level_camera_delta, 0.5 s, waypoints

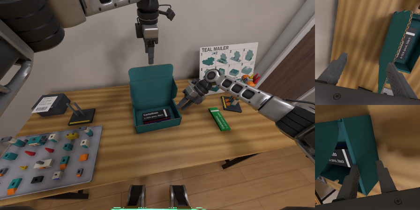R 127 429 369, -57 81 -13, 79 59 19, 31. L -36 193 464, -4 99 16, 22 16 -96, 72. Base. Head 0 48. Camera 1261, 0 74 67, 100 0 0

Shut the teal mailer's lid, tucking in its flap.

R500510501500500498499 L502511492500501500500 B500500500
